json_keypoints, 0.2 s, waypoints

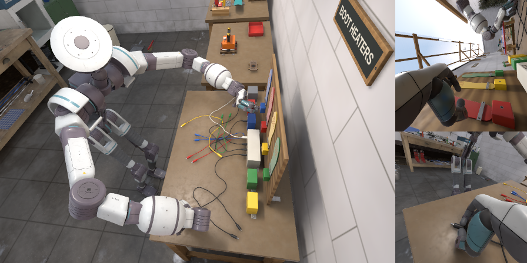R 662 -378 -2, -17 -21 -96, -76 64 0, 1, tips 25 40 133, 27 70 136, 9 54 93. L 886 229 255, 93 -36 -6, 26 78 -57, 11, tips 24 -36 133, 26 -80 136, 9 -54 93. Base. Camera 993 -601 1127, -32 54 -78, 92 38 -11
{"right": {"points": [683.0, -352.9, 114.0, 670.3, -384.5, -1.6, 654.2, -370.9, -1.6], "thumb": [24.6, 40.5, 132.8], "index": [27.3, 69.6, 135.7], "middle": [8.8, 54.1, 92.8]}, "left": {"points": [773.9, 272.4, 262.4, 889.6, 241.1, 245.8, 881.5, 217.1, 263.5], "thumb": [23.7, -36.0, 133.4], "index": [26.0, -80.3, 135.8], "middle": [8.7, -54.4, 92.7]}, "base": [0.0, 0.0, 0.000]}

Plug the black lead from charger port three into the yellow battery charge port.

{"right": {"points": [682.6, -353.4, 111.3, 669.3, -384.7, -4.2, 653.9, -371.7, -4.2], "thumb": [25.6, 50.6, 128.3], "index": [29.3, 60.6, 130.2], "middle": [8.8, 53.1, 88.8]}, "left": {"points": [774.4, 272.0, 262.1, 890.1, 240.8, 245.5, 882.1, 216.7, 263.2], "thumb": [23.7, -36.1, 133.4], "middle": [8.7, -54.6, 92.6]}}
